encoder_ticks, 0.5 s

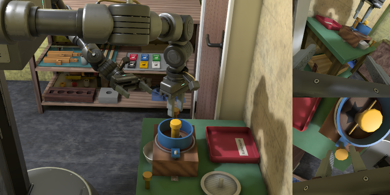R joints 91 5 -111 71 -70 7 18, 581 -84 135, 0 0 -100, -66 -75 0, 35. L joints 2 43 -52 102 8 12 -138, 444 146 61, 67 -74 -9, -71 -67 22, 110. Torso joints 706. Camera 525 -1077 793, -3 85 -52, 100 4 0
3081,2107,784,2859,1248,2131,2256,35,2076,2532,1455,3212,2139,2186,481,110,706

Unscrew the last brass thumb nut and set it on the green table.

3077,2109,794,2855,1239,2127,2975,35,2076,2532,1455,3213,2139,2185,481,110,705
